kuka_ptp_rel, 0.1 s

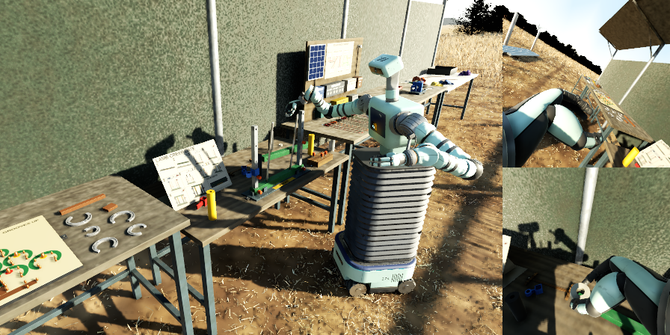R joints 42 60 -3 119 82 -123 139, 543 -336 373, 46 34 -82, 58 -81 -1, 16, tips 13 19 104, 13 57 105, 5 37 53. L joints -33 52 58 121 91 -36 83, 370 542 414, 83 -52 -19, -54 -84 -5, 33, tips 12 -16 104, 20 -62 106, 5 -62 105. Torso joints 228. Base. Camera 910 1609 883, -6 -91 -41, -100 7 -2

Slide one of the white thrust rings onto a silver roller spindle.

R: PTP_REL {A1 1.50, A2 0.16, A3 -0.88, A4 -0.53, A5 0.85, A6 -1.02, A7 1.16}
R: GRIP(1.5)
L: GRIP(33.3)
